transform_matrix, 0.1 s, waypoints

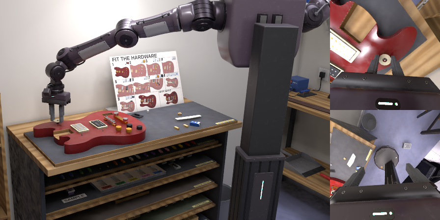R 305 -190 439, 0 1 -100, -51 -86 0, 110. L 251 784 81, 0 0 -100, 45 89 0, 31. Base. Camera -1466 696 714, 92 -21 -32, -20 -98 5
right matrix: 0.858 -0.514 -0.002 0.305 -0.514 -0.858 0.007 -0.190 -0.006 -0.005 -1.000 0.439; gripper: 0.110
left matrix: -0.894 0.448 -0.001 0.251 0.448 0.894 0.002 0.784 0.002 0.001 -1.000 0.081; gripper: 0.031
base: 0.000 0.000 0.000

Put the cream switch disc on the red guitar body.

right matrix: 0.858 -0.514 -0.002 0.305 -0.514 -0.858 0.008 -0.190 -0.006 -0.005 -1.000 0.439
left matrix: -0.890 0.457 0.002 0.251 0.457 0.890 -0.005 0.784 -0.004 -0.003 -1.000 0.075; gripper: 0.026
base: 0.001 0.000 0.000
